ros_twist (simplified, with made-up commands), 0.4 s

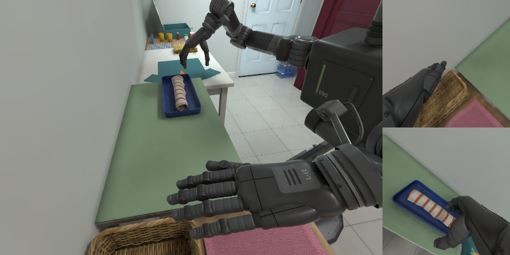R 480 -360 1003, 1 0 -100, 99 -11 1, 83, tips 15 -3 124, 21 95 125, 4 95 125, -12 96 122, -27 97 106. L 603 247 983, 29 -10 -95, -90 30 -31, 30, tips 56 -104 74, 27 -144 97, 4 -154 102, -18 -144 98, -40 -123 85. Base. Camera 695 354 1264, -19 -75 -64, -96 28 -5

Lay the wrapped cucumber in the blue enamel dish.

right_twist: {linear: {x: -0.003, y: 0.001, z: 0.000}, angular: {x: 0.01, y: 0.01, z: 0.00}}
right_gripper: {position: 0.083}
right_thumb: {thumb_x: 0.000, thumb_y: 0.000, thumb_z: 0.000}
right_index: {index_x: 0.000, index_y: 0.000, index_z: 0.000}
right_middle: {middle_x: 0.000, middle_y: 0.000, middle_z: 0.000}
right_ring: {ring_x: 0.000, ring_y: 0.000, ring_z: 0.000}
right_little: {little_x: 0.000, little_y: 0.000, little_z: 0.000}
left_twist: {linear: {x: 0.000, y: 0.000, z: 0.000}, angular: {x: 0.00, y: 0.00, z: 0.00}}
left_gripper: {position: 0.030}
left_thumb: {thumb_x: 0.000, thumb_y: 0.000, thumb_z: 0.000}
left_index: {index_x: 0.000, index_y: 0.000, index_z: 0.000}
left_middle: {middle_x: 0.000, middle_y: 0.000, middle_z: 0.000}
left_ring: {ring_x: 0.000, ring_y: 0.000, ring_z: 0.000}
left_little: {little_x: 0.000, little_y: 0.000, little_z: 0.000}
cmd_vel: {linear: {x: 0.000, y: 0.000}, angular: {z: 0.000}}
